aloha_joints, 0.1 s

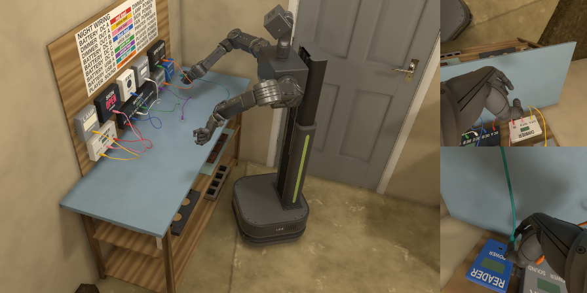R joints 56 77 -87 101 20 -66 -69, 477 -561 866, 54 -84 -6, 1 7 -100, 5, tips 16 26 90, 15 50 92, 6 38 52, -8 36 47, -18 35 42. L joints -46 137 25 130 40 -49 -69, 526 246 993, 98 8 -19, 19 1 98, 12, tips 14 -22 91, 14 -57 91, 5 -36 62, -8 -34 56, -18 -33 50. Torso joints 712. Base. Camera 714 1647 2120, -17 -75 -64, -98 20 3
[-0.803, 2.389, 0.443, 2.274, 0.694, -0.851, -1.206, 0.15, 0.014, -0.022, 0.091, 0.014, -0.057, 0.091, 0.005, -0.036, 0.062, -0.008, -0.034, 0.056, -0.018, -0.033, 0.050, 0.980, 1.349, -1.524, 1.761, 0.353, -1.160, -1.196, 0.07, 0.016, 0.026, 0.090, 0.015, 0.050, 0.092, 0.006, 0.038, 0.052, -0.008, 0.036, 0.047, -0.018, 0.035, 0.042, 0.712, 0.000, 0.000, 0.000]

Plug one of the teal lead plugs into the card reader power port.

[-0.802, 2.387, 0.442, 2.277, 0.692, -0.852, -1.205, 0.15, 0.014, -0.022, 0.090, 0.014, -0.057, 0.091, 0.005, -0.036, 0.062, -0.008, -0.034, 0.055, -0.018, -0.033, 0.050, 0.997, 1.123, -1.502, 1.439, 0.400, -1.285, -1.179, 0.00, 0.018, 0.050, 0.075, 0.020, 0.028, 0.074, 0.006, 0.038, 0.052, -0.009, 0.036, 0.047, -0.018, 0.034, 0.043, 0.712, 0.000, 0.000, 0.000]
